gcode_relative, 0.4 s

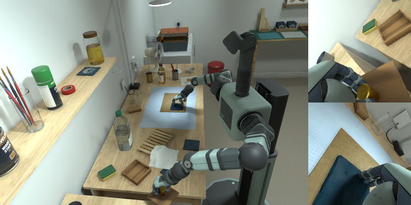R 248 -614 802, -4 -5 -100, 78 -63 0, 81, tips 12 -9 103, 18 87 105, 3 88 106, -11 89 102. L 527 254 950, -1 0 -100, -92 40 1, 21, tips 13 -23 105, 17 -56 105, 3 -55 104, -10 -52 102. Base. Camera 570 905 1858, -7 -84 -54, -98 15 -10

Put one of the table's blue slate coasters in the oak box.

T1 G91 G1 X9.8 Y-2.7 Z6.4 A0.5 B0.2 C2.0 S80.2
T1 M100 (index) 0.0 -2.8 0.8
T1 M100 (middle) -0.4 -2.1 0.3
T1 M100 (ring) 0.0 -1.9 -0.1
T2 G91 G1 X0.0 Y0.0 Z0.0 A0.0 B0.0 C0.0 S5.7
